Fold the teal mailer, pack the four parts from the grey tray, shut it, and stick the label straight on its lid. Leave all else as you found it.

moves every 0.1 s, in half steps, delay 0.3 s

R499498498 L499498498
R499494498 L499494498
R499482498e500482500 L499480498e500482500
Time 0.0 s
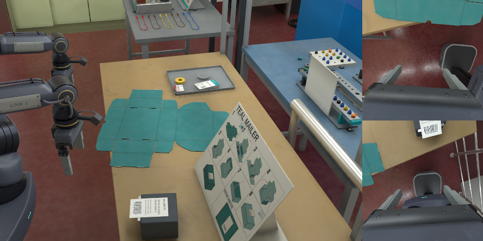C534 R419688480500600500493500400110e353618440 L381711611500600500493500400110e315637571

R497466497e500464500 L497464497e500464500
R497452497e500454500 L497450497e500454500
R499444498e500456500 L499444498e500454497
R499448498e500458500 L499448498e502456499
R499456498e500458500 L499456498e500460500
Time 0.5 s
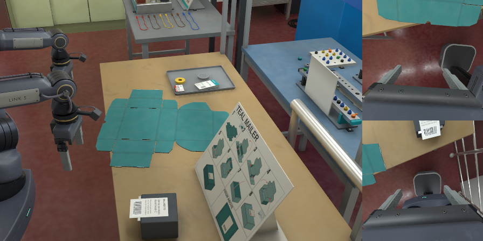C534 R419683480500600500493500400110e353615439 L381705611500600500493500400110e315633571

R499458498e498458501 L499458498e498460501
R499460498e500458503 L499460498e500460503
R497472497e500458503 L499470498e501460504
R497488497 L499486498
hold
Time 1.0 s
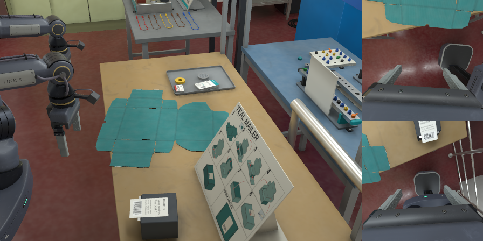C534 R419670480500600500493500400110e353603439 L381693611500600500493500400110e315621571

hold
hold
hold
R503524459500500500484 L520508458500500500488
R506552422500500500469 L543520416500500500475
R509566400 L555524396
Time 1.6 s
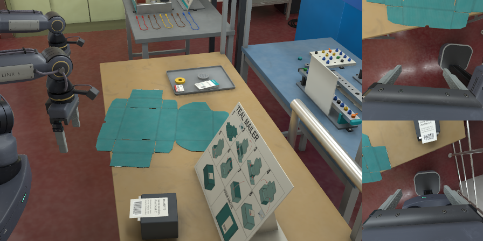C534 R419668480500600500493500400110e353598440 L381690611500600500493500400110e315616571

R508564403502500499460 L554524399500500500463e535480489
R507562407 L552526403e542480491
R505564405500500500473 L554526402499500498475e551476487
R507564404 L553526400
R507564407500500500482 L553524400500500500488
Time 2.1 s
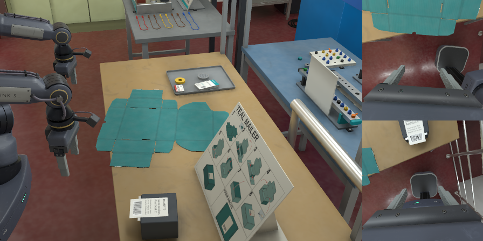C534 R421680462500600500493500400075e353596431 L391695593499600500493500400086e321612568

R506560410 L551522404
R506558412499500498482 L549520408499500498488
R505558411 L549520408500500497500
R504560409500500500483 L553522407500500497488
R507562407e545516486 L552528403
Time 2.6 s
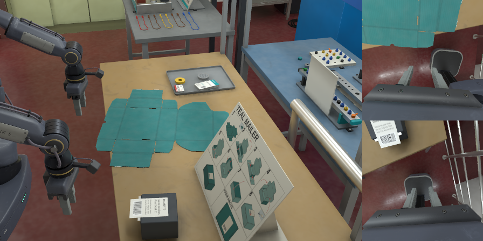C534 R423697438500600501493501400031e358597424 L406703567499600500493500400049e340602558

R506562410 L552528403499502498488
R502542439 L552526403
R498518473 L554524399499500498488
L556524400
L551524407
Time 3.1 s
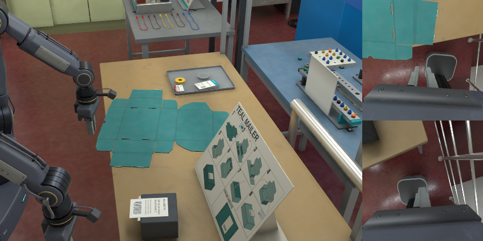C534 R425714415500600501493501400000e369601419 L419710542500600501493501400012e364597529

L535516433
hold
L502498496
L498498501
hold
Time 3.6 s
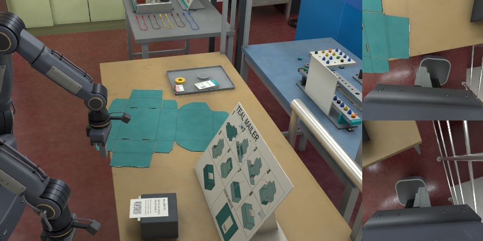C534 R426716411500600500493500400000e371601418 L433716518500600501493501400000e378602512

hold
hold
L498496501
hold
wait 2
B500501500
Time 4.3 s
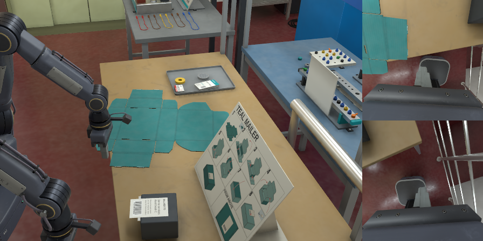C534 R425716411500600500493500400000e371601418 L433716518500600500493500400000e378602512

B500506500
B499513500
B498521500
B497529500
B497536500
R498498501 B497543500
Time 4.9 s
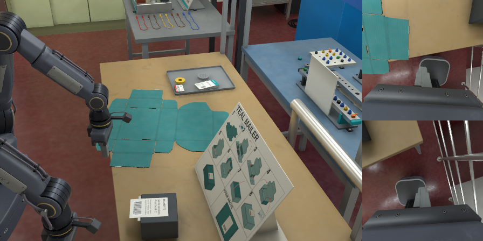C534 R425716413500600501493501400000e371601420 L433716520500600501493501400000e377602515

B496550499
B495555499
L497498503 B495559500
B495564500
B495567500
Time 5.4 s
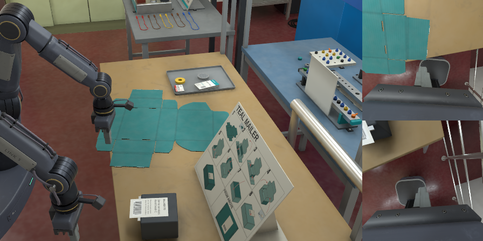C534 R425716437500600500493500400000e370601446 L433716544500600500493500400000e377602541

B494570499
B494572499
B494573500
B494575500
B494572500
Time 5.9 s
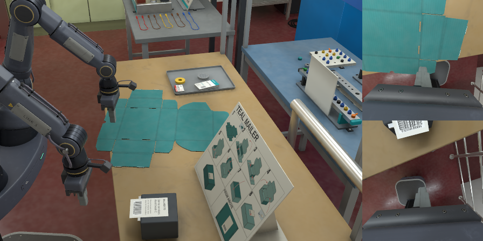C534 R425716468500600500493500400000e370601475 L433716575500600500493500400000e377602569

B494572499
B494569499
B495564500
B495560500
B496557500
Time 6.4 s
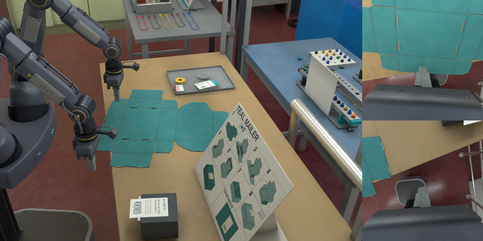C534 R425716506500600500492500400000e370602513 L433716613500600500492500400000e377602608

B496549500
B496544500
B497536499
B498529499
B498522500
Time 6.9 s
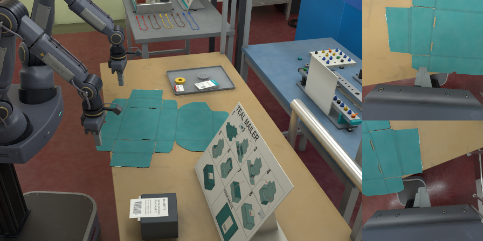C534 R424716540500600500492500400000e370602549 L433716647500600500492500400000e377602643

B499515500
hold
hold
hold
hold
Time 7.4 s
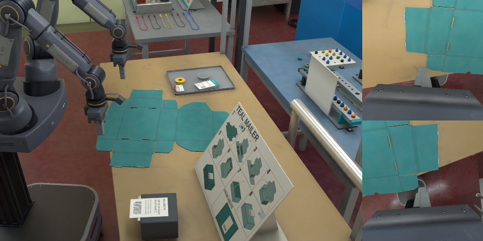C534 R424716552500600500492500400000e370602559 L432716659500600500492500400000e377602653

hold
R496530501500498500500 L490530503500498500500
R493558501500496500500 L483560501500496500500
R494564499 L486566501
R497550500 L491552502
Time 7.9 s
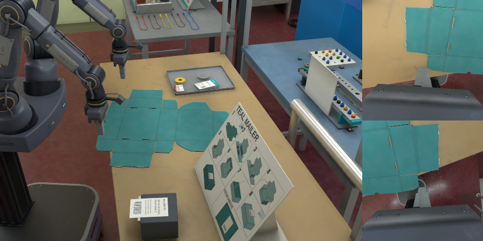C534 R424716552500600500492500400000e370601559 L433716659500600500492500400000e377602653

R497544500499500498500 L494544502
R497540503 L496542501
R498524501 L499526498
L499508498
hold
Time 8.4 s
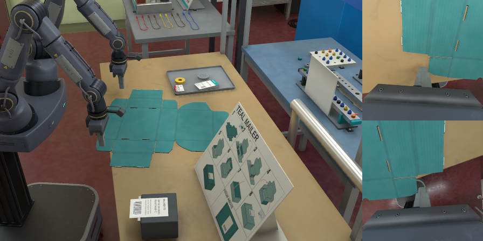C534 R424732552500600500494500400000e382608560 L430731659500600500494500400000e388608651

hold
hold
hold
hold
hold
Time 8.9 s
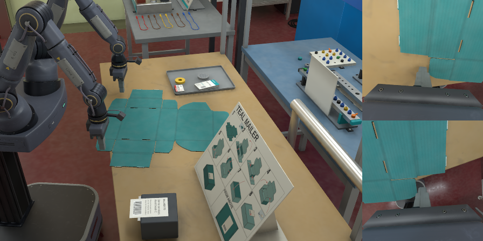C534 R424734552500600500494500400000e382608560 L430734659500600500494500400000e389608651

hold
R497516503 L499516498
R497532505 L497532497
R499538508 L498538494498500501500
R499530511 L497530490
R500518516 L496516485
R498502517 L496502483
R500482513 L496488485499500498500
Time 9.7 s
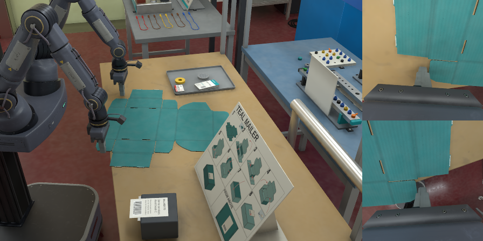C534 R424740553500600500494500400000e388612561 L430740658500600500494500400000e394612651

R498468510503500500500 L497472487497500500500
R499460514507498499500 L497460484493500501500
R500460518512498498500 L498458481490500500500
R500460526520500499500 L498460476480500501500
R500464531526500500500 L498464468473500502500e481482549
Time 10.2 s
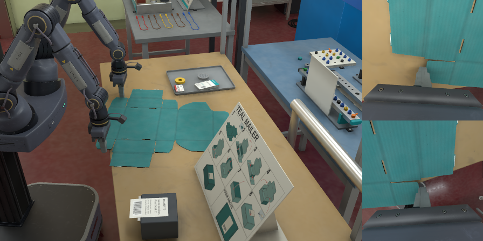C534 R424738555500600499494499400000e386611562 L430739656500600500494500400000e392611650

R500468544530500499500 L496466457468500502500
R501472556532498498500 L496472444468500502500
R501482558527498498500 L496482438474500500500
R503490557519500498500 L494490443482500500500
R501498556512500498500 L494498445487500500500
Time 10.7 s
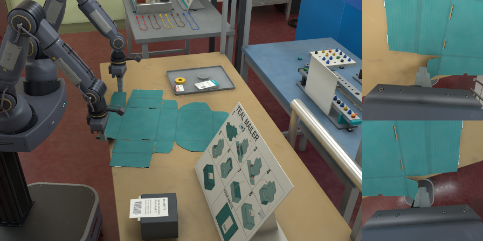C534 R424728563501598519494519402000e378606551 L429728649498598480495480402000e386606661

R501506556510500500500 L495506447490500500500
R502514553 L497512448493500501500
R500520547504500499500 L495520453494500499500
R500526544504500499500 L495528455494500499500
R499534540506500501500 L494534461
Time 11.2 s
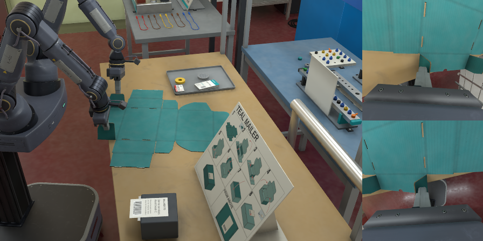C534 R425727577502595532494532406000e380608551 L429727634498595467495467406000e388607661

R501540533 L496538467497500500500
R500540526e536526512 L497538474497500500500
R500524516502500499500e523516509 L497524487
R498508507 L498510494
L499502498
